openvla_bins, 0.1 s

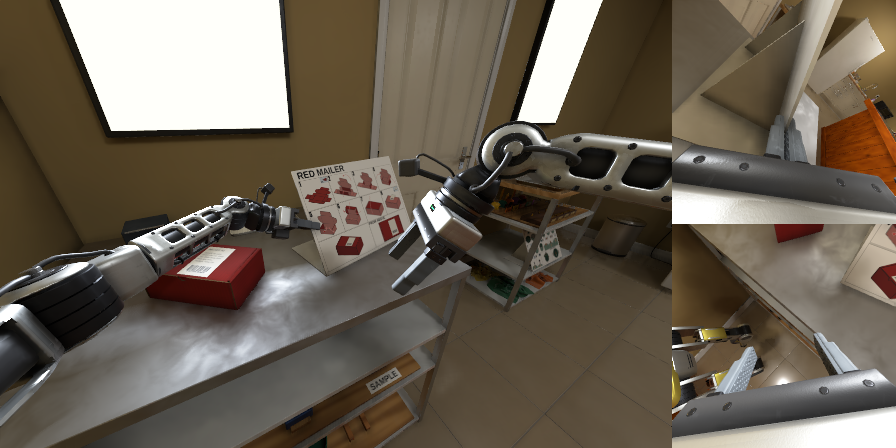R 102 69 362, -50 75 44, 16 -43 89, 80. L -59 6 620, 83 15 54, 56 -16 -81, 3. Base. Camera 1258, 0 -90 -43

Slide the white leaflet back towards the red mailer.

128 128 128 128 128 128 185 125 129 126 128 129 129 3 128 128 128
